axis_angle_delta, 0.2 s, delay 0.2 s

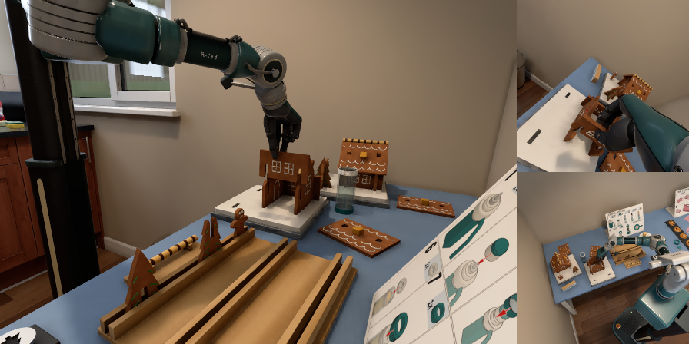R 578 -68 174, 2 0 -100, 35 94 1, 3, tips 15 38 124, 24 56 125, 6 55 126, -10 43 56, -22 42 51. Base. Camera 622 -772 308, -12 96 -25, 99 13 2

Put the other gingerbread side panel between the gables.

position: 0.0 0.1 -2.3; rotation: -0.23 -0.33 0.92 1.2; gripper: 0.0; thumb: 0.1 1.7 -0.6; index: -0.1 -0.7 -0.3; middle: -0.1 -1.0 -0.5; ring: 0.0 -0.1 0.0; little: 0.0 0.0 0.0
base: 0.0 0.0 0.0
